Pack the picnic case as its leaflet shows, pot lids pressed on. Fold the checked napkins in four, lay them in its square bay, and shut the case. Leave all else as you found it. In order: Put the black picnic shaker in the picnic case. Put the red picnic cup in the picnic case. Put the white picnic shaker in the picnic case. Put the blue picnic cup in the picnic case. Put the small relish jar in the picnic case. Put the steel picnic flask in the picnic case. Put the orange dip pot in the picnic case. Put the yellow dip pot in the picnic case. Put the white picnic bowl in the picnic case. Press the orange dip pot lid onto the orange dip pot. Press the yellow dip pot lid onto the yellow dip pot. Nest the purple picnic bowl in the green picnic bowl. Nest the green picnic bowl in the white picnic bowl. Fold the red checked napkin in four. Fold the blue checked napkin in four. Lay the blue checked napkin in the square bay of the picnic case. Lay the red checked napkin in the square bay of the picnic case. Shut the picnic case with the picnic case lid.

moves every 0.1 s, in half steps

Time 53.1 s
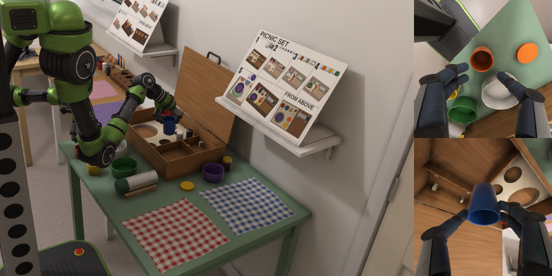C530 R482710649516589542403507523049t500467645i512533646m488534647e426699560 L390733638500600500522500598050t500534645i512467646m488467646e301685639

R492506621503482499500
R492506621503482499500
R494508622502482501500
R494512622502482501500
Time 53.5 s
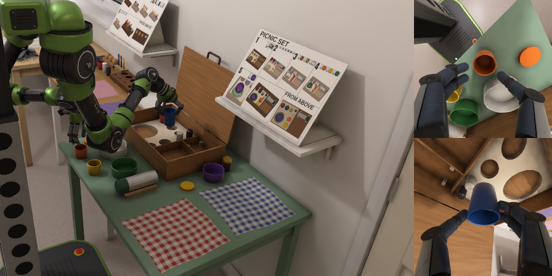C530 R481711674510589544401506510049t500467645i512533646m488534647e430692575 L387734637500600500522500598050t500534645i512467646m488467646e301684642

R496518621502482501500
R498528617503484499500
R504538611503486499500
R505548596503488499500
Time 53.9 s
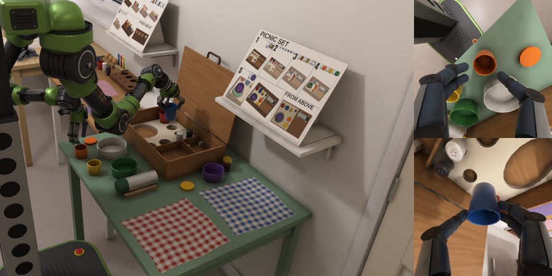C530 R481715694506589545400506501049t500467645i512533646m488534647e434682590 L388734637500600500522500598050t500534645i512467646m488467646e301684642

R507554579503490499500
R506558553
R504560531500496500500
R503556515
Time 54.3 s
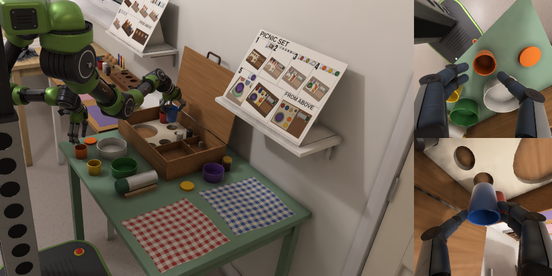C530 R482727709503589545400506495049t500467645i512533646m488534647e436672600 L388734637500600500522500598050t500534645i512467646m488467646e301684642

R502546508
R502528501
hold
hold
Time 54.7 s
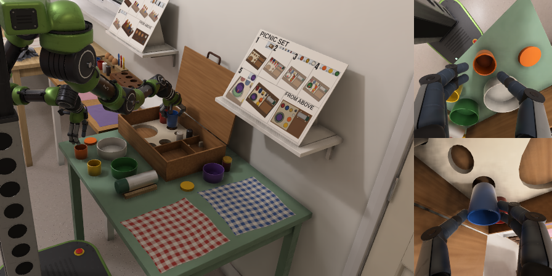C530 R483733710503589545400506495049t500467645i512533646m488534647e437669603 L388734637500600500522501598050t500534645i512467646m488467646e301684642

hold
R499498497
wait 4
L500500496
hold
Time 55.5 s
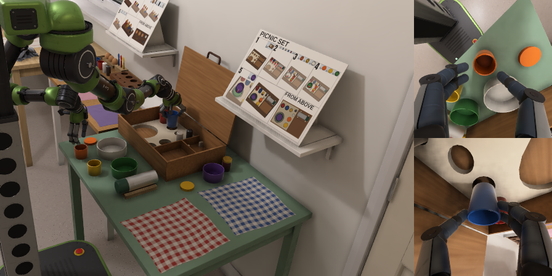C530 R483733710503589545400506495049t500467645i512533646m488534647e437669603 L388734637500600499522501598050t500534645i512467646m488467646e301684642

hold
L499498497
hold
R500500496
R499502493
R500506491
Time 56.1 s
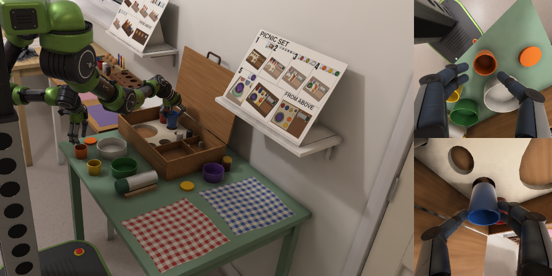C530 R483734710503589545400506495049t500467645i512533646m488534647e437669602 L388734637500600499522501598050t500534645i512467646m488467646e301684642

R499508493
R500510496
R499510497
R499510497
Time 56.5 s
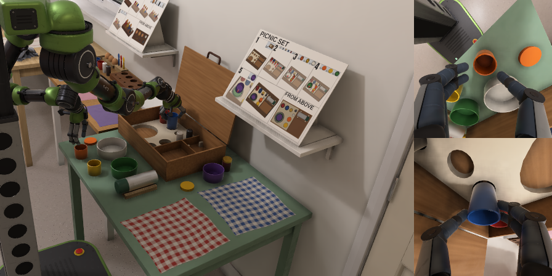C530 R483736709503589545400506495049t500467645i512533646m488534647e437669602 L388734637500600500522501598050t500534645i512467646m488467646e301684642

R499510497
R499510497
R499512497
R499510497
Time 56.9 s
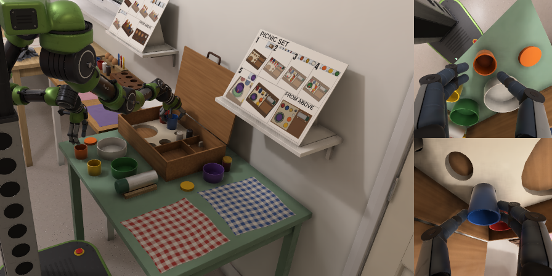C530 R483738709503589545400506495049t500467645i512533646m488534647e437668603 L388734637500600500522501598050t500534645i512467646m488467646e301684642

R499508497
R499506497
hold
R499502497
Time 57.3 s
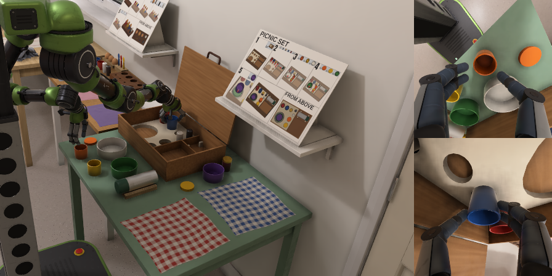C530 R483740709503589545400506495049t500467645i512533646m488534647e438668604 L388734637500600500522501598050t500534645i512467646m488467646e301684642

hold
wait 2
Rt500505500i500495499m500496500
Rt500501500i500500501m500500501
Rt500499500i500502500m500502500
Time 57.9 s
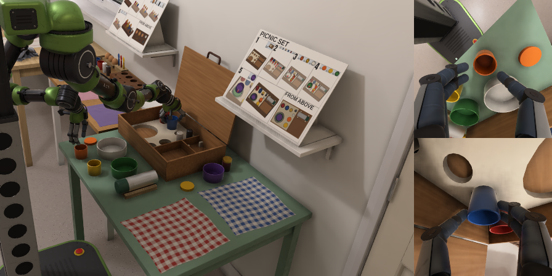C530 R483740709503589545400506495051t500466645i512533647m488534647e438667604 L388734637500600500522501598050t500534645i512467646m488467646e301684642

Rt500498500i500503500m500503500
Rt500496500i500504500m500504500
Rt500495500i500505500m500504500
hold
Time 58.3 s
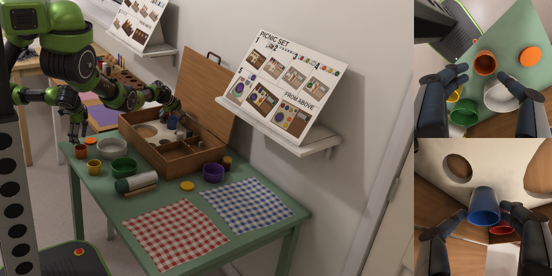C530 R483740709503589545400506495060t500461645i512538647m488539647e438667604 L388734637500600499522501598050t500534645i512467646m488467646e301684642

hold
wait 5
R500496496
R499496493
R499496493
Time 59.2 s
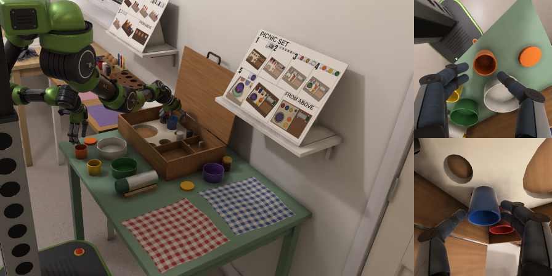C530 R483740709503589545400506495062t500460645i512539647m488540647e438668603 L388734637500600499522501598050t500534645i512467646m488467646e301684642

hold
hold
hold
R498484495
R499470490
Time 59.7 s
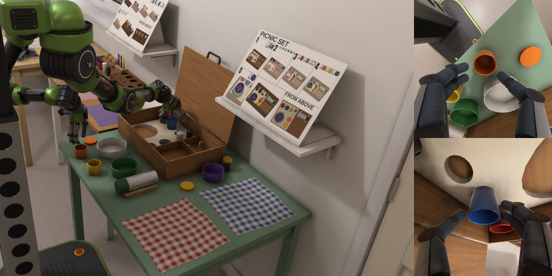C530 R483739708503589545400506495062t500460645i512539647m488540647e437669602 L388734637500600499522501598050t500534645i512467646m488467646e301684642

R499454486
R501446482
R504440471
R510438456502500501500
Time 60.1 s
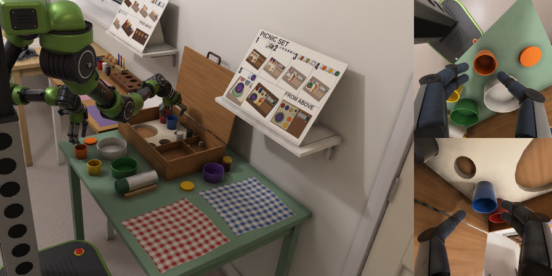C530 R483729705503589546400506495062t500460645i512539647m488540647e436675597 L388734637500600499522501598050t500534645i512467646m488467646e301684642

R522448430501500503500
R532462406501498503500
R540474388500498504500
R545480379500498504500
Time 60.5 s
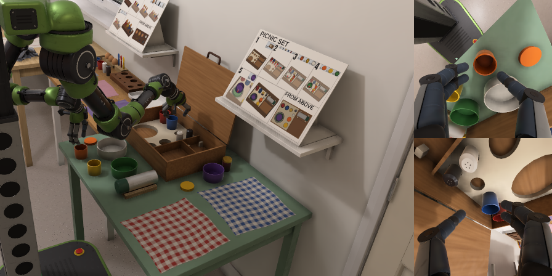C530 R488723691502589546400505494062t500460645i512539647m488540647e436685585 L388734637500600499522501598050t500534645i512467646m488467646e301684642

R546482377500498504500
R547484378500498504500
R551488380500498504500
R555490382500498504500
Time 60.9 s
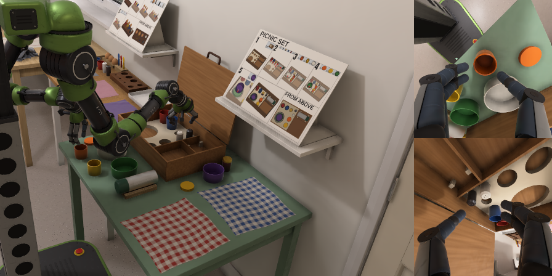C530 R497720666498589546400502493063t500460645i512539647m488540647e436693570 L388734637500600499522501598050t500534645i512467646m488467646e301684642

R560494385500500504500
R565496387500500504500
R572500391500500504500
R576504393
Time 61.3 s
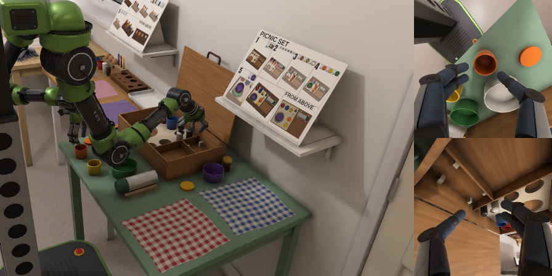C530 R509720645496588546400499493063t500460645i512539647m488540647e438697559 L388734637500600499522501598050t500534645i512467646m488467646e301684642

R577508394501500503500
R579508395501500503500
R582510399500498504500
R584516407
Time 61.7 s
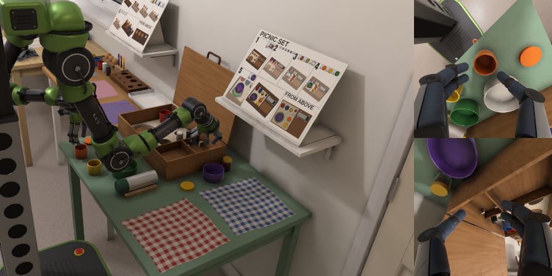C530 R524721627493588547400497492063t500460645i512539647m488540647e441697553 L388734636500600500522501598050t500534645i512467646m488467646e301684642

R589532432
R590548464500500500500
R581556498
R566556522500502500500
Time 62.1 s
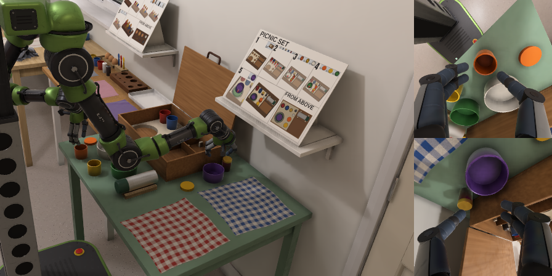C530 R539730621492588547400496491063t500460645i512539647m488540647e450694552 L388734636500600500522500598050t500534645i512467646m488467646e301684642

R549546535
R538532539
R530520537
R524514531
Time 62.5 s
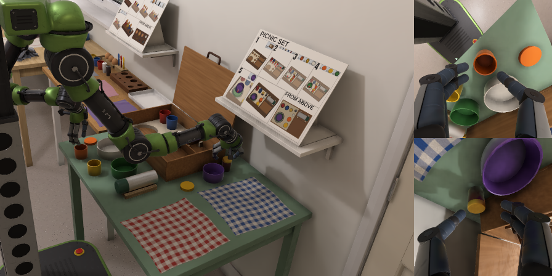C530 R547736628492588547400495492063t500460645i512539647m488540647e458690557 L388734636500600500522500598050t500534645i512467646m488467646e301684642

R515508519
hold
hold
hold
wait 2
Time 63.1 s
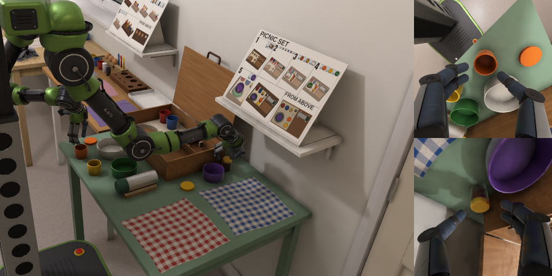C530 R548737629493588547400496492063t500460645i512539647m488540647e460688559 L388734636500600500522500598050t500534645i512467646m488467646e301684642

hold
R498500499
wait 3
R499500502t500501500i500499500m500499500
R501504503t500505500i500496500m500496500
R503506506t500503500i500497500
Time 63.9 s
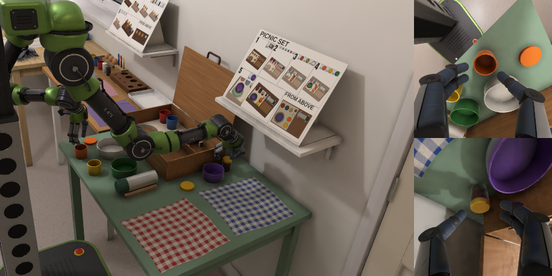C530 R548738630493588547400496492058t500462645i512537647m488538647e460688559 L388734636500600500522500598050t500534645i512467646m488467646e301684642

R502508508t500503500
R503510511t500507499i500494499m500494499
R503514511500498500500t500502500i500498500m500498500
R502516508t500499500
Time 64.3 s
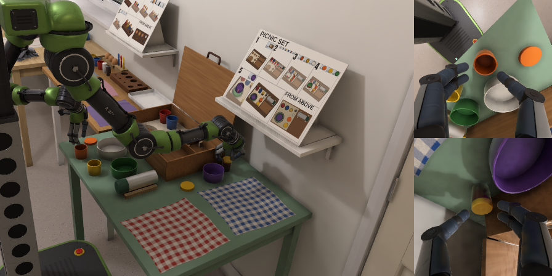C530 R549740632492588547400495492050t500467645i512534646m488534647e461686560 L388734636500600500522500598050t500534645i512467646m488467646e301684642

R502518505m500501500
R500518504
R501514503
R500510500
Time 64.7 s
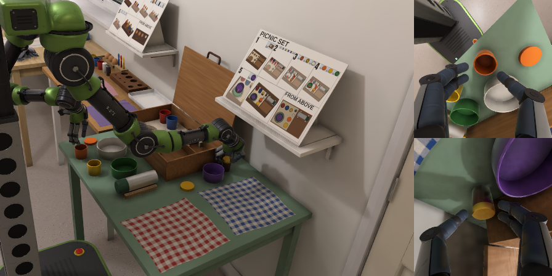C530 R549744633492588547400495491053t500464645i512534647m488534647e462685561 L388734636500600500522500598050t500534645i512467646m488467646e301684642

R498506499
hold
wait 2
Rt500504500i500496500m500496500
Rt500505500i500495500m500495500
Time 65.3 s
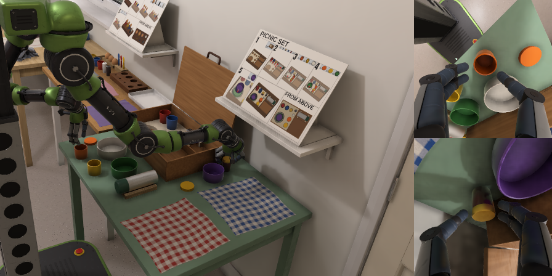C530 R549744633492588547400496491052t500465645i512534647m488534647e462685561 L388734636500600500522500598050t500534645i512467646m488467646e301684642

Ri500495500m500495500
Rt500505500i500495500m500495500
Rt500505500i500495500m500495500
Ri500495500m500495500
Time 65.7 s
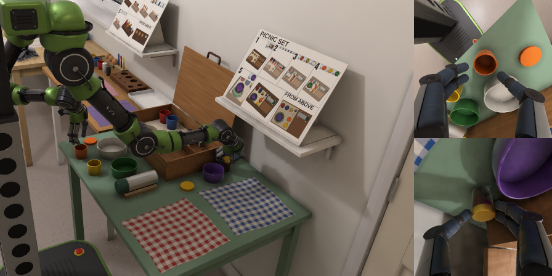C530 R549744633492588547400496491039t500471645i512528647m488528647e462685561 L388734636500600500522500598050t500534645i512467646m488467646e301684642

Rt500505500i500495500m500495500
Rt500501500i500499500m500499500
Rt500505499i500496499m500496499
Rt500510497i500493498m500493498
Rt500511497i500492498m500491498
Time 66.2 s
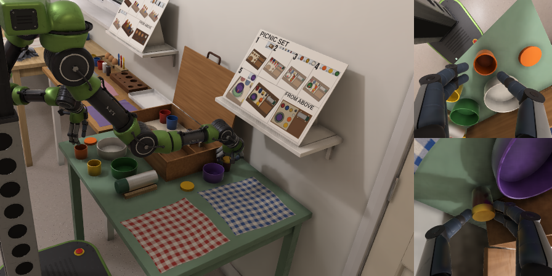C530 R549744633492588547400496491036t500473645i512526647m488526647e462685561 L388734636500600500522500598050t500534645i512467646m488467646e301684642

Rt500511497i500491498m500490498
hold
hold
R501488494
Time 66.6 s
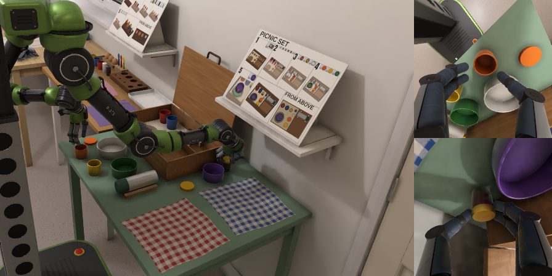C530 R549744633492588547400496491035t500474645i512525647m488526647e462685561 L388734636500600500522500598050t500534645i512467646m488467646e301684642

R503476490
R507466483
R511462476
R516466461
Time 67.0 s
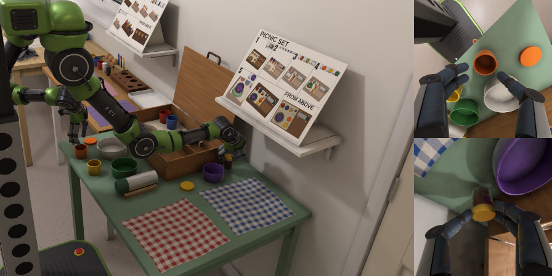C530 R551739630492588547400496491035t500474645i512525647m488526647e462686560 L388734636500600500522501598050t500534645i512467646m488467646e301684642

R522472446
R524476426
R520472413
R495456409
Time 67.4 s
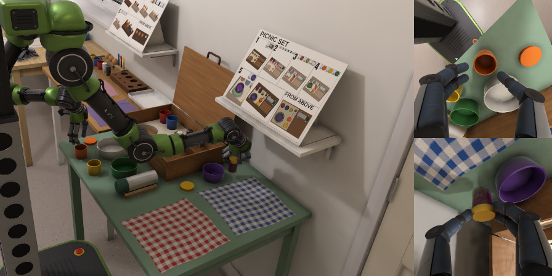C530 R555735618492588547400496491035t500474645i512525647m488526647e463687555 L388734637500600500522501598050t500534645i512467646m488467646e301684642

R465436418
R433422443
R413418471
R403422507
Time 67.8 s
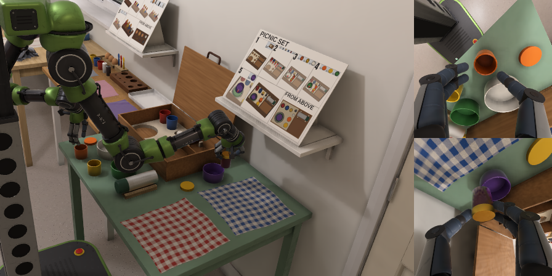C530 R543721607493588547400496492035t500474645i512525647m488526647e454693549 L388734636500600500522500598050t500534645i512467646m488467646e301684642

R400430535
R402448559
R405464579
R411480593
